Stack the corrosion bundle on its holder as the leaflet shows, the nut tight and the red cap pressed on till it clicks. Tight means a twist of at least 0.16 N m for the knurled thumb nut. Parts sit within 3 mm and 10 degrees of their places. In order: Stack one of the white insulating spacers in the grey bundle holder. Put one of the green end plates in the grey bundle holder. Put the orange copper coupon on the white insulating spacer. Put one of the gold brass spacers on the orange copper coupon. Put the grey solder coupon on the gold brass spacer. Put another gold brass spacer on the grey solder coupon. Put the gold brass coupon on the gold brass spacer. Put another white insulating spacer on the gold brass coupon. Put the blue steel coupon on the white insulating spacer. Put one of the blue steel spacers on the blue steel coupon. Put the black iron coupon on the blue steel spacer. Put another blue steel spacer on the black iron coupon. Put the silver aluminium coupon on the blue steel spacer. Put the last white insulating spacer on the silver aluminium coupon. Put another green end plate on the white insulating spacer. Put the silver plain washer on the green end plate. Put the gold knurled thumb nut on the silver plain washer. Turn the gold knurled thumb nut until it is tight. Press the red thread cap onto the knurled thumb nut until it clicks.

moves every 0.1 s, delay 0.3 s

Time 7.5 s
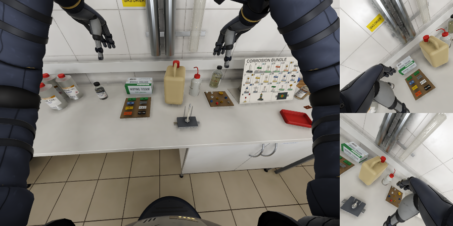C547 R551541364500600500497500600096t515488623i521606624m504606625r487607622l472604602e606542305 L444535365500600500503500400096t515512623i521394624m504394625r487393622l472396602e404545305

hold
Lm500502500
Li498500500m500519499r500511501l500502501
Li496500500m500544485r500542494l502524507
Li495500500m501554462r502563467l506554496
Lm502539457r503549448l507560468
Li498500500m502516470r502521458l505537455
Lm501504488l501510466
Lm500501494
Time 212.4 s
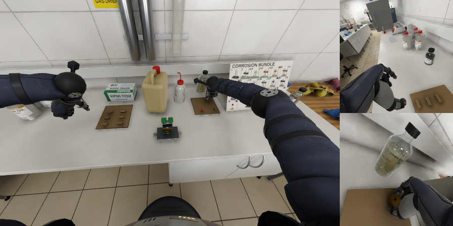C547 R572633413500600500552500585017t515524625i515569626m506543575r490540566l478539559e580559318 L399588340492592539598500520039t515491624i515416625m507456574r490460566l479461560e377525270

Rt501511498i501492497m500500497r500500497l501500497
Rm500500497r500500497
Ri501491498m500500497r500500497l501500497
Rm500500497r500500497
Rm500500497r500500497l500500498
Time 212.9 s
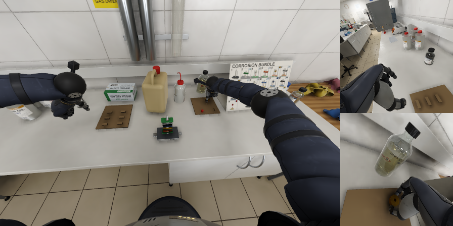C547 R572633413500600500552500585015t515524625i515566625m506544573r490540564l479539558e580559318 L399588340492592539598500520039t515491624i515416625m507456574r490460566l479461560e377525270

hold
Rm500500497r500500497l500500498
R501496500
R500492499m500500497r500501498l500501498
R496485495
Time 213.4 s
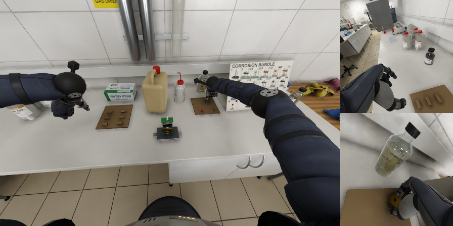C547 R572633413500600500552500585015t515525624i515566625m506544568r490540560l479539554e580559317 L399588340492592539598500520039t515491624i515416625m507456574r490460566l479461560e377525270

R491478489t500509498m500500497r499501499l500501499
R483474480e516470495 Le500500500
R474475471500501500500m500501498r500501499l500501499
R469477466
R467479464
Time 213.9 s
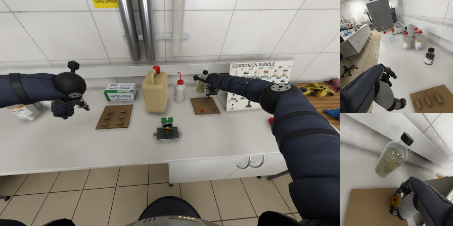C547 R568624408500600500552500585015t515525624i515566626m506544563r490541557l479540552e586550316 L399588340492592539598500520039t515491624i515416625m507456574r490460566l479461560e376525270

R467481464499501500500r499501499l500501500
R466482463499502500500
R465483462
R465484462499501501500
R465484463499501501500
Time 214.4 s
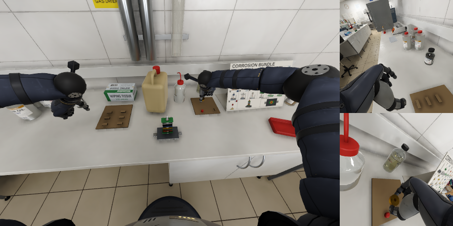C547 R552614391501600501554499584015t515525624i515566626m506545562r490542556l478542551e590538313 L399588340492592539598500520039t515491624i515416625m507456574r490460566l479461560e377525270

R465484463499502500500
R465484462e484483501
R465484462499501500500
R465485462499501500500
R465485462499501500500
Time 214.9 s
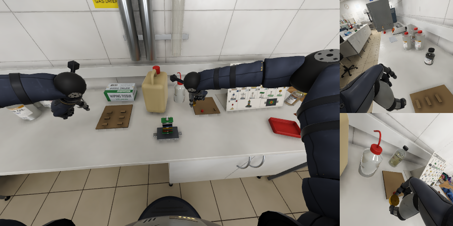C547 R534605370500600501556499583015t515525624i515566626m506545562r490542556l478542551e587530313 L399588340492592539598500520039t515491624i515416625m507456574r490460566l479461560e376525270

R465484463500501500500
R465485464500501500500
R469486467499501500500
R474488471
R481491479
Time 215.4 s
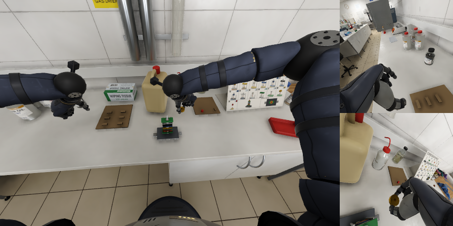C547 R515597350500600501558499582015t515525624i515566626m506545562r490542556l478542551e577522313 L399588340492592539598500520039t515491624i515416625m507456574r490460566l479461560e377525270

R487494486
R494497493
R498499498
hold
R500500500
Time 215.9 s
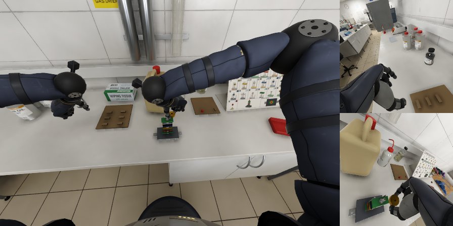C547 R504592338500600500558500581015t515525624i515566626m506545562r490542556l478542551e566518314 L399588340492592539598500520039t515491624i515416625m507456574r490460566l479461560e377525270

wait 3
R495500503
R490500505
R489501506
R492502505
R495502503
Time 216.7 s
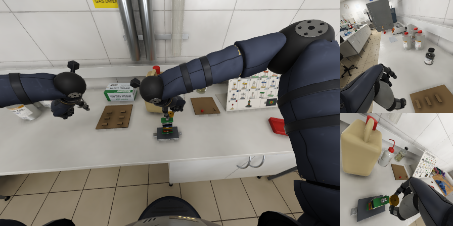C547 R503592338500600500558500581015t515525624i515566626m506545562r490542556l478542551e564518314 L399588340492592539598500520039t515491624i515416625m507456574r490460566l479461560e376525270

R498503501
R499503500
R500504500
R500505500
R500505500
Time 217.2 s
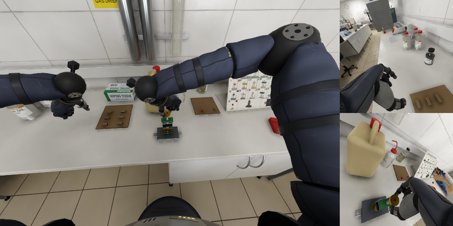C547 R499593340500600500558500581015t515525624i515566626m506545562r490542556l478542551e561520314 L399588340492592539598500520039t515491624i515416625m507456574r490460566l479461560e377525270

R500506500
R501507500
R501508500
R500508500
R500507500
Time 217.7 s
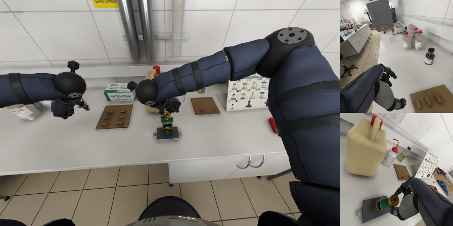C547 R499596340500600500558500581015t515525624i515566626m506545562r490542556l478542551e560521315 L399588340492592539598500520039t515491624i515416625m507456574r490460566l479461560e377525270

R500504500500504500500
R500502499500521500500
R500501500500540500500
R499501500500549500500
R499501500500548500500t501507499i501494499r500501500e480528506
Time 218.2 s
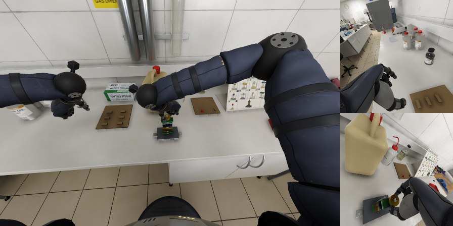C547 R499600341500600500563500577015t514525624i515566625m506545562r490542556l478542551e559523316 L399588340492592539598500520039t515491624i515416625m507456574r490460566l479461560e376525270

R500501499500530500500t501502500i500498500r500501500e491526506
Rt501498500i500500499r500499500
R500500500500501500500t501497500i500501500r500499500
R500500500500500500500t501497500i500503500
Rt501496500i500504500
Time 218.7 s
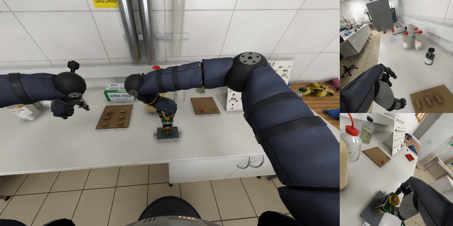C547 R499600340500600500598500518016t513525624i515567626m506545562r490543556l478542551e549533318 L399588340492592539598500520039t515491624i515416625m507456574r490460566l479461560e377525270

Rt500498500
Rt501500500i500502500m500499505r500500503l501498502
Ri500501500m500499506r500499504l500499503
Rm500501507r500499507l500499504
Rm500500506l500499503
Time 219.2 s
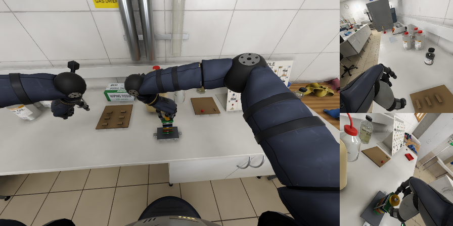C547 R499600340500600500598500518023t514520624i515571625m506545563r490542556l478542551e549534318 L399588340492592539598500520039t515491624i515416625m507456574r490460566l479461560e377525270

Rm500500505r500499505l501498504
Rr500500502
R499500499500499500500t500501500i500499500m500500502r500500502l501500503
R495500493500496500500e499506501
R491499487500492500500e498511502
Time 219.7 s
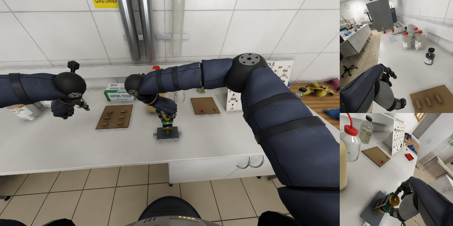C547 R499600340500600500598500518022t515521624i515572626m506544573r490540565l478539557e549534318 L399588340492592539598500520039t515491624i515416625m507456574r490460566l479461560e377525270

R491500485500490500500e498506501
R494500486500490500500i500496499
R507500492500490500500i500494499e510485498
R521500501500490500500i500494499e520474496
R527499510500490500500i500498500e525474495
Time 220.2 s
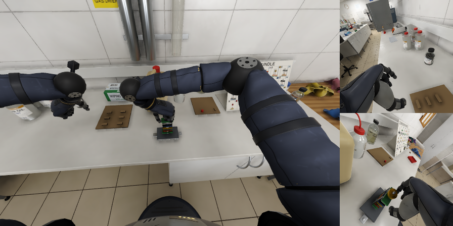C547 R496600335500600500596500529023t515522624i515576626m506544574r490540566l479539559e548536319 L399588340492592539598500520039t515491624i515416625m507456574r490460566l479461560e376525270

R524499515499490500500i500500501e523486497
R509500513499490500500i500501500e511495499
R492501510500490500500
R485500513501490500500t502502500
R485500518501490500500t506501500
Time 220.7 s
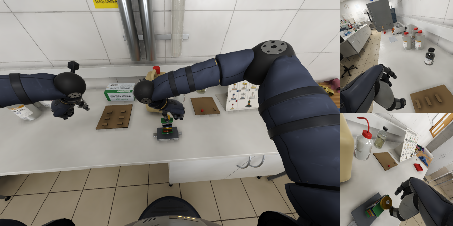C547 R506600339500600500588500547021t514521624i515571626m506544574r490540566l479539559e557527317 L399588340492592539598500520039t515491624i515416625m507456574r490460566l479461560e376525270

R491500522501490500500t510504500
R496500520500491500500t512509500
R491501507500491500500t508512499
R482501491500490500500t504510499
R479500479501490501500t498502500
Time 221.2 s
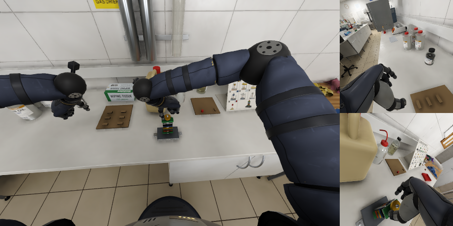C547 R500600346500600500577500564028t514514625i515571625m506544574r490540566l479539559e556527317 L399589340492592539598500520039t515491624i515416625m507456574r490460566l479461560e377525271

R483499476501490500500t496498500
R497499485500490500500
R512500494499491500500
R520501493499495500500t499499500
R522501486500498500500i498498500 L502498499500500500500
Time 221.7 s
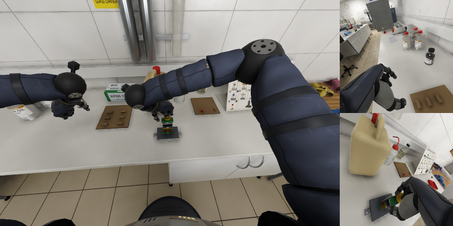C547 R492600340500600501564499577019t516524624i515573625m506544574r490540566l479539559e552527317 L399589340492592539598500520039t515491624i515416625m507456574r490460566l479461560e377525271

R515500481i498494500
R508499483i500490499
R509500497i501491499
R515501513
R518501523i500501500e520508501
